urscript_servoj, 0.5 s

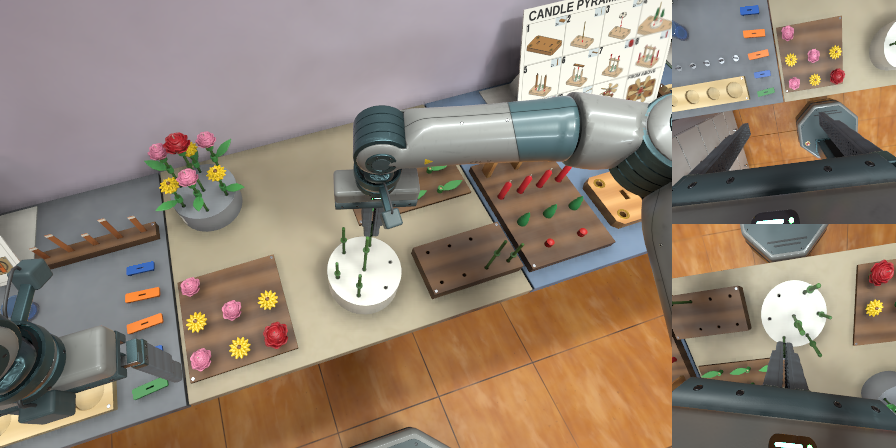R joints 104 21 -100 94 -80 84 -93, 620 -61 135, 3 -2 -100, 26 96 -1, 5. L joints -19 129 27 124 123 -73 45, 442 354 244, 0 0 -100, 0 -100 0, 128. Torso joints 596. Base. Camera 298 90 793, 47 -12 -88, -29 -96 -2
servoj([1.8122, 0.3722, -1.7496, 1.6475, -1.3899, 1.4720, -1.6269]) # right
rq_move(246) # right
servoj([-0.3263, 2.2437, 0.4732, 2.1706, 2.1401, -1.2742, 0.7856]) # left
rq_move(0) # left
set_torso([0.596])
set_base([0.000, 0.000, 0.0000])

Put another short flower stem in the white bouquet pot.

servoj([1.7917, 0.3735, -1.7587, 1.6522, -1.4112, 1.4558, -1.6227]) # right
rq_move(255) # right
set_base([0.000, 0.000, -0.0002])
